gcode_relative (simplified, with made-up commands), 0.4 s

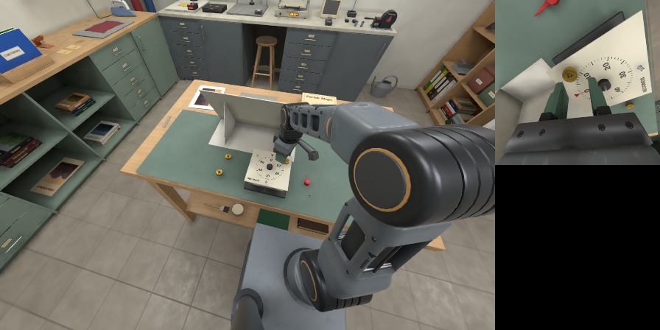R 416 146 130, 0 0 -100, -93 38 0, 36. Camera 9 184 630, 55 14 -83, 25 -97 0

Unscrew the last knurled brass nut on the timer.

G91 G1 X2.8 Y-10.4 Z-13.0 A0.2 B0.0 C-3.9 S36.0
